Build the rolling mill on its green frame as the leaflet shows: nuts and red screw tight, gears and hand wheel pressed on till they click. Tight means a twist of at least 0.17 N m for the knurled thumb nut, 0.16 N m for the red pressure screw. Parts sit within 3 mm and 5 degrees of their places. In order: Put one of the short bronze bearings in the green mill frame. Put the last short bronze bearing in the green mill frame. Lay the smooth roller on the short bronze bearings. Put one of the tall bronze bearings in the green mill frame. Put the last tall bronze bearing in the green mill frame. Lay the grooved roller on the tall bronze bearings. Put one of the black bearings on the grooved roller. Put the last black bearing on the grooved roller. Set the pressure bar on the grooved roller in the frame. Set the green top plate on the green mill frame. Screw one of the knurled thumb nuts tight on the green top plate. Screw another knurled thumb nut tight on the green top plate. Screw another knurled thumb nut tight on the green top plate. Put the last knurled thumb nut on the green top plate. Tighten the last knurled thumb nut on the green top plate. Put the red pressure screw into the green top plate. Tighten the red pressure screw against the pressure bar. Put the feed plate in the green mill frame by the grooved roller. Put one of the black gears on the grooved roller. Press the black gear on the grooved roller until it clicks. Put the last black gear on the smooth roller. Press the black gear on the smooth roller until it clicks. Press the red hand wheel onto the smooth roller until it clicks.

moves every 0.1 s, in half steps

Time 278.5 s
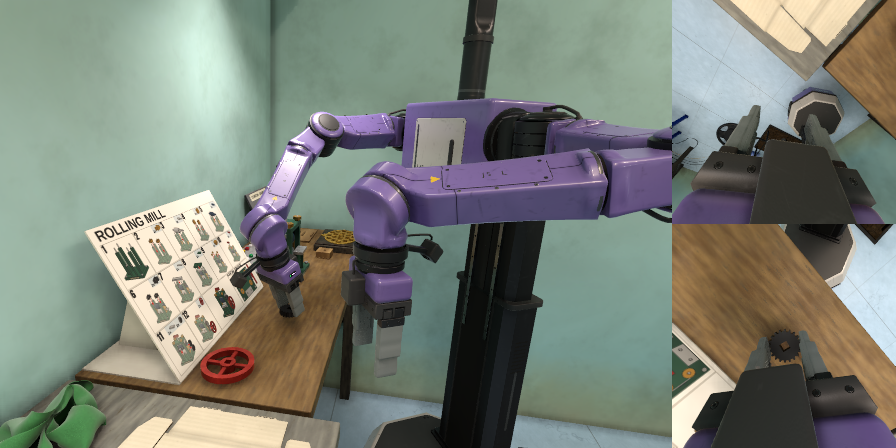C514 R476602454523594525574499433042e489506507 L512578368500600500469500595065e593508353

R497364552469496509500
R499360556465496511500
R500358558465496511500
R500358560463496510500
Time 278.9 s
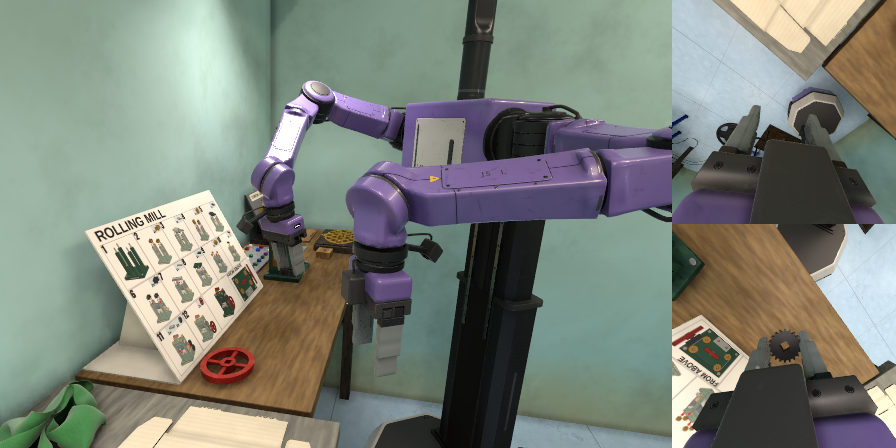C514 R475582462517598508575492435042e483486528 L512578368501600500469501595065e593508353

R500362564463496510500
R496372578461496510500e535434674
R495388594461494510500
R495414614461494512500
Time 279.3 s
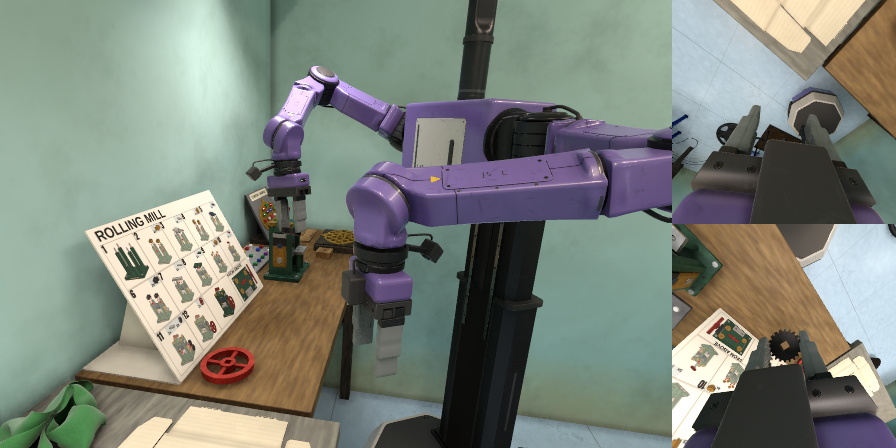C514 R474561473511599488578484439042e487474555 L512578368500600500469500595065e593508353

R496440628461494512500
R497466638461496510500
R496482642461496510500
R498492644463496508500
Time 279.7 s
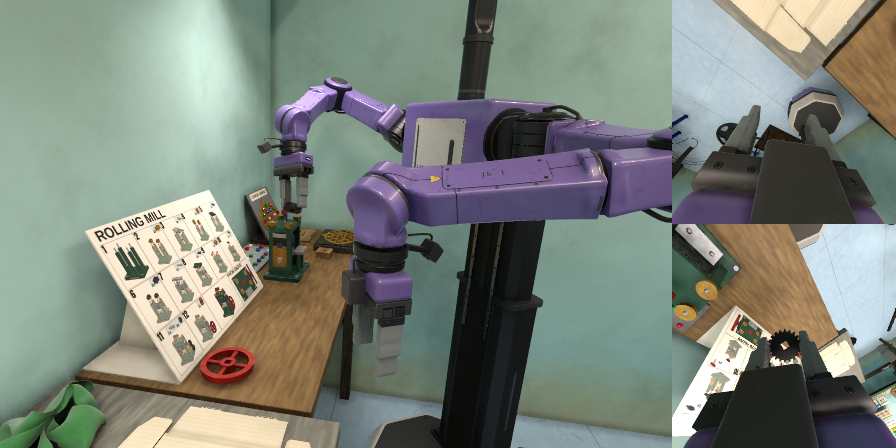C514 R473554491506595469580477445042e500480588 L512578368500600500469500595065e593508353

R498494644463494508500
R498496642463494508500
R498498641463494510500e667716581
R498506641463494510500
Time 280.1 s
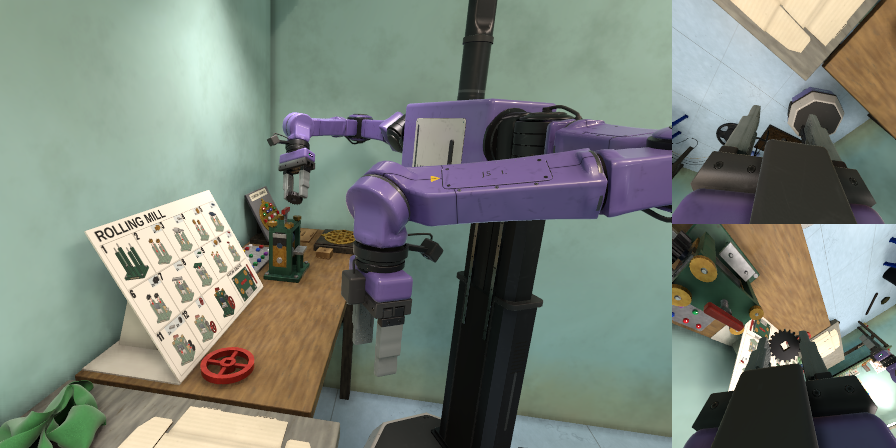C514 R472552517501585448583470453042e524508610 L512578368500600500469501595065e593508353

R498516642463496508500
R498536641461496508500
R499558633461496508500
R499584616459496508500
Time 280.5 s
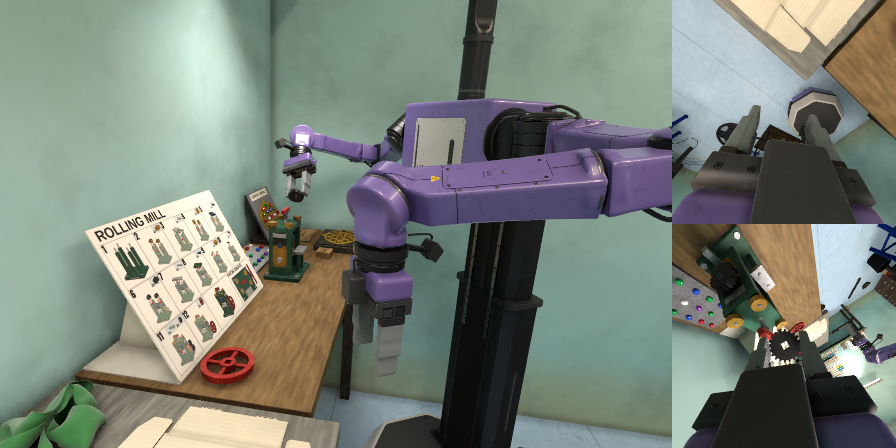C514 R472555535499574433586466461042e547531611 L512578368500600500469501595065e593508353

R498604600461496508500
R498620586461496508500
R499628576463496508500
R499630570463496508500
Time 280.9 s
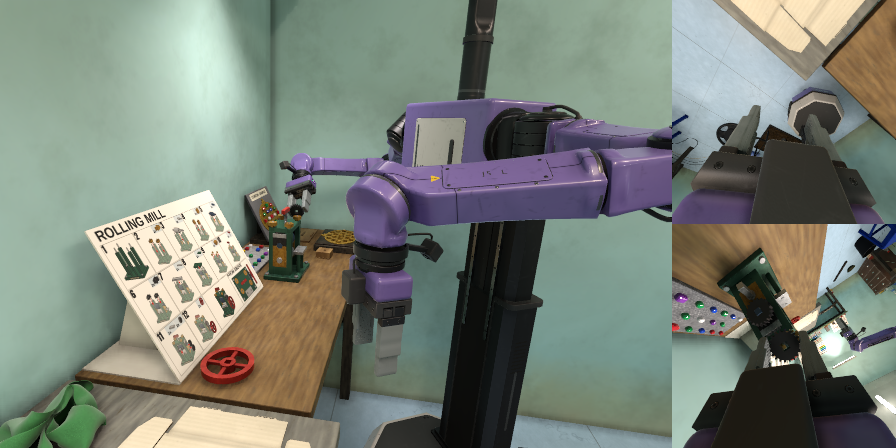C514 R471570551498558419588462471042e555537608 L512578368500600500469501595065e593508353

R500630566463498508500
R501624556467498509500
R498618544471498507500
R498596520
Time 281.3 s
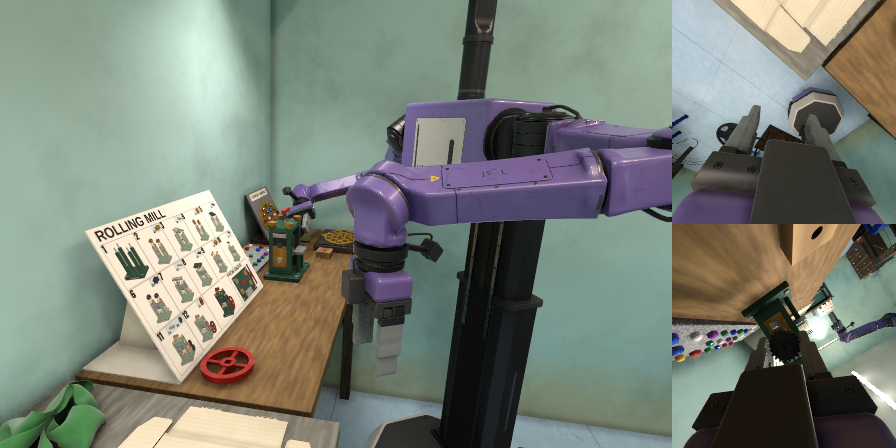C514 R471593561498538408590461482042e551543605 L512578368500600499469501595065e593508353

R496572498
R497544490498500502500
R499522490
hold
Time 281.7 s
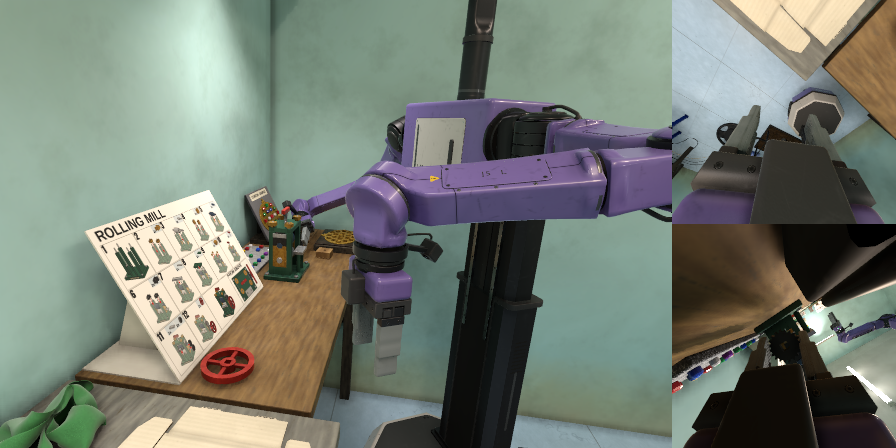C514 R470602561498535406591462484042e547547603 L512578368500600499469501595065e593508353

hold
hold
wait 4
R500498498
R498496496
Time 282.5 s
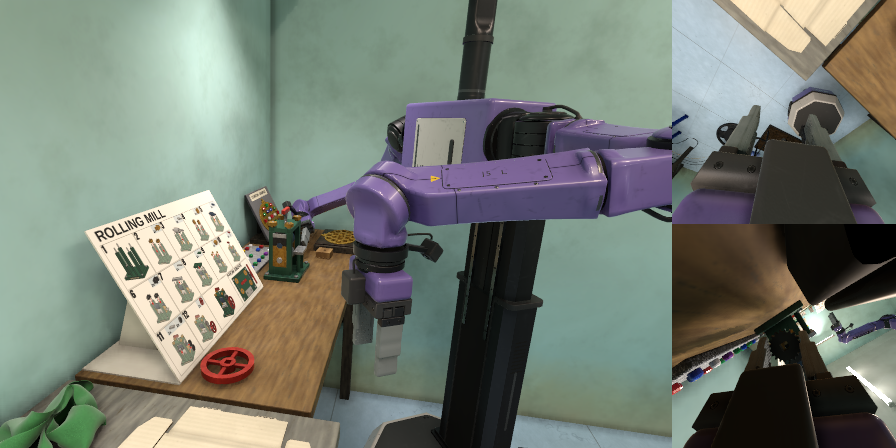C514 R470602561498535406591462484042e547547603 L512578368500600499469501595065e593508353

R499494492498500498500
R497492490
R497492488
R497492486500500498500
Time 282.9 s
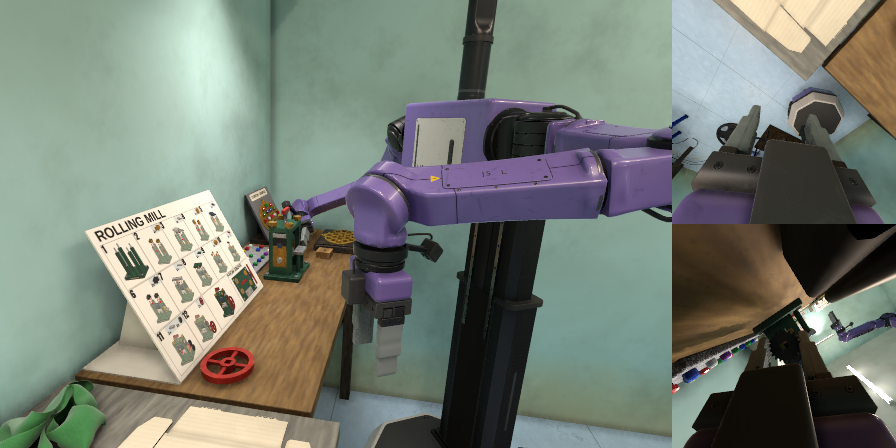C514 R470601559498534406591461484042e546547602 L512578368500600499469501595065e593508353

R497492486500500496500
R497492488
R497492488
R497492488500500498500
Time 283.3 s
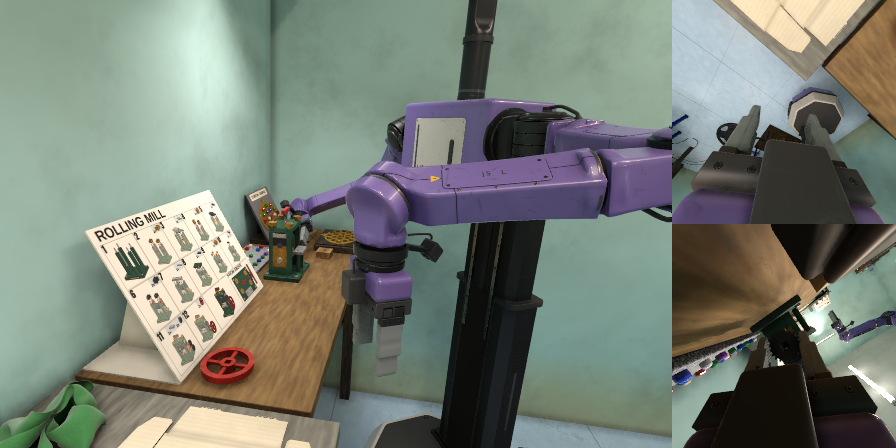C514 R469600557499535406590459484042e547547602 L512578368500600499469501595065e593508353

R497494488
R497496490
R497498490
R499498492
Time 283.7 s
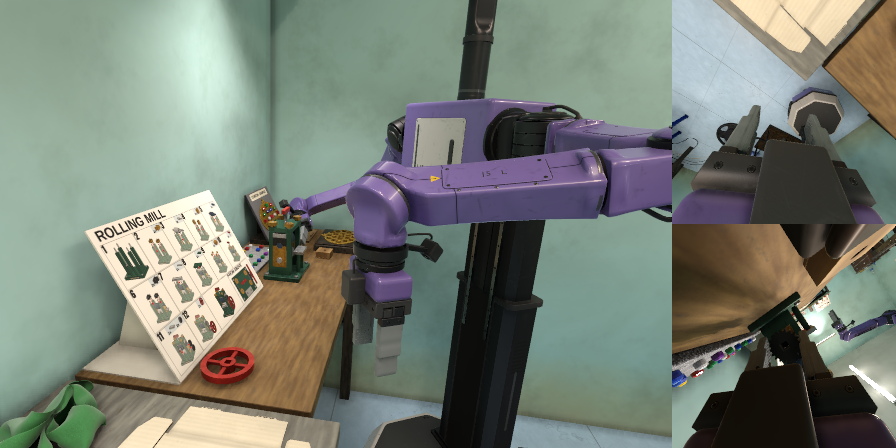C514 R469600556499535406590459484042e546547602 L512578368500600499469501595065e593508353

R499498492
hold
R501500494
R501500494
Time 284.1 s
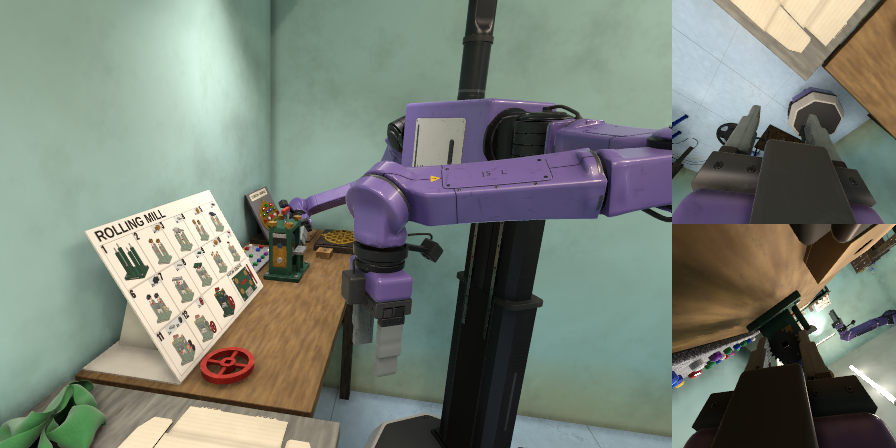C514 R469600555499535406590459484042e546548602 L512578368500600499469501595065e593508353

R499500492500498502500
R497498490501500510500
R497498488502500516500
R497498488504500518500
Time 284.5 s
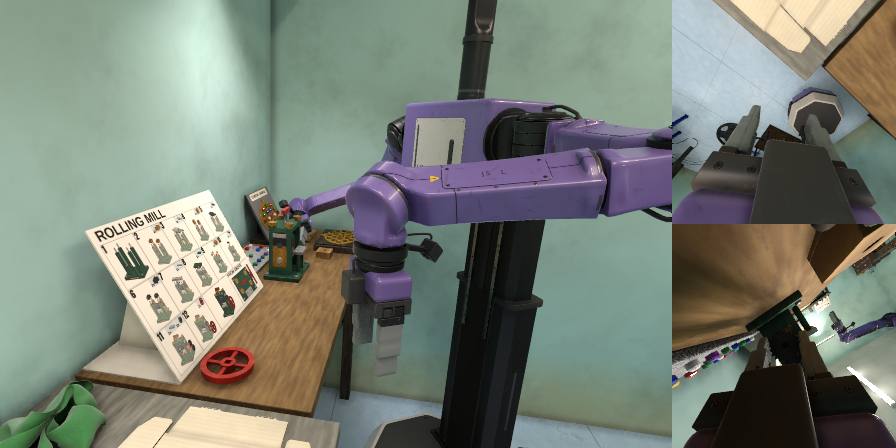C514 R469600553499535406591461484042e547548602 L512578368500600499469501595065e593508353

R497498488501500512500
R497498486498500498500
R498498484497500490500
R498498484
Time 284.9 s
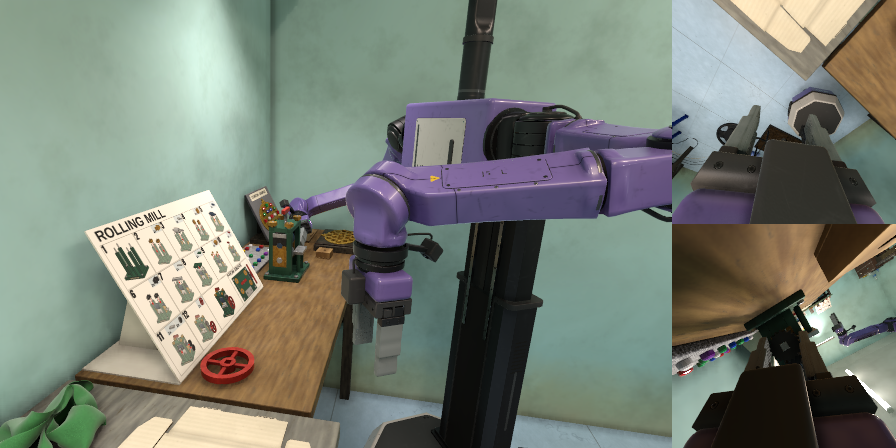C514 R468600551497536407592464484042e548549601 L512578368500600499469501595065e593508353

R497498486
R499498486
R497498486
R497498486
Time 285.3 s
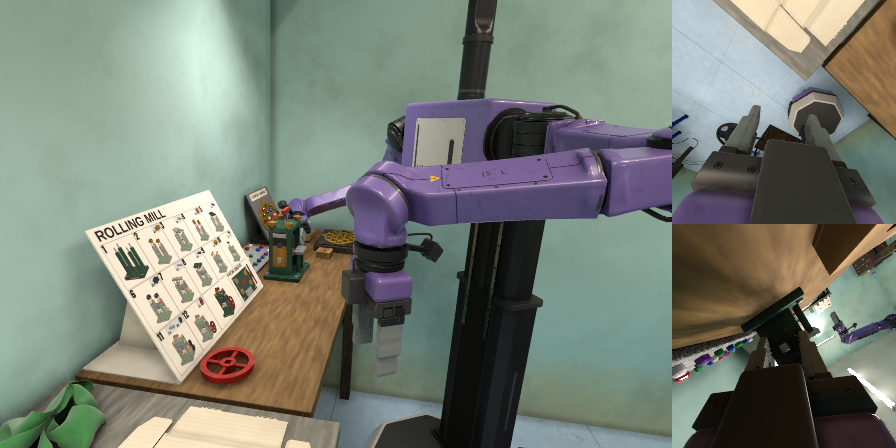C514 R468600549498536407591462484042e547549601 L512578368500600499469501595065e593508353

R499498488
hold
R500498496
hold
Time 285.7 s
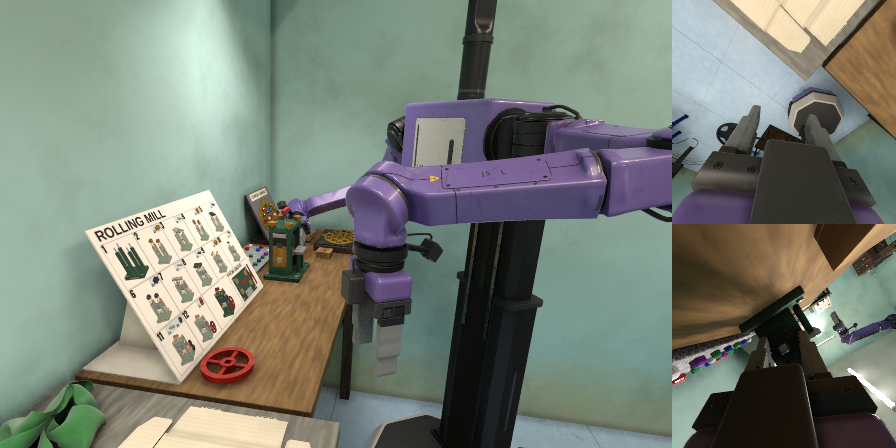C514 R468600547498536407591462484042e547550600 L512578368501600499469501595065e593508353

hold
R500498500500500500511
hold
hold
hold
